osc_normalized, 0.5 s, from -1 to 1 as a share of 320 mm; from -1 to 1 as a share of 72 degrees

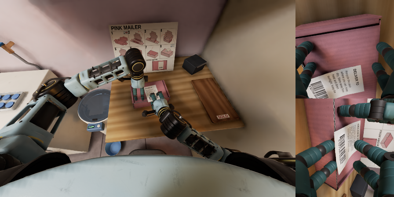R 402 -40 948, 82 22 -53, 51 13 85, 27, tips 19 -22 131, 19 22 131, -19 21 131, -19 -20 131. L 465 49 941, 12 1 -99, 99 5 12, 92, tips 18 54 131, 19 -54 131, -19 -55 131, -19 54 131. Base. Head 0 58. Camera 121 0 1402, 53 0 -85, 0 -100 0

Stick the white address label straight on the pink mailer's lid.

[0.008, 0.005, -0.014, -0.007, 0.015, -0.033, 0.78, 0.001, 0.005, 0.002, 0.000, -0.018, 0.000, 0.000, -0.018, 0.000, 0.000, -0.003, 0.000, 0.001, -0.001, -0.008, 0.002, 0.032, 0.003, -0.66, 0.000, 0.000, 0.000, 0.000, 0.000, 0.000, 0.000, 0.004, 0.001, 0.000, 0.000, 0.000, 0.000, 0.000, 0.000, 0.000, 0.000]
